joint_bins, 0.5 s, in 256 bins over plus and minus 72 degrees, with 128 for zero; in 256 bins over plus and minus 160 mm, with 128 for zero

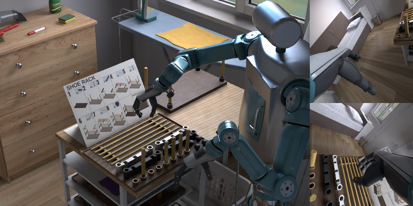R joints 69 28 -66 102 33 -98 75, 540 -139 232, 1 -2 -100, 96 -27 1, 31, tips 15 24 125, 23 70 125, 6 70 126. L joints 22 28 3 128 28 -106 15, 444 310 234, 0 0 -100, -100 0 0, 96, tips 15 12 123, 21 -106 124, 4 -106 125. Torso joints 389. Base. Camera 811 1601 1362, -15 -84 -52, -98 17 0

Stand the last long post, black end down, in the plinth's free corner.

134 89 121 86 120 134 132 83 128 128 128 128 128 128 128 128 128 128 128 128 128 128 128 128 255 128 128 128 128 128 128 128 128 128 128 128 128 128
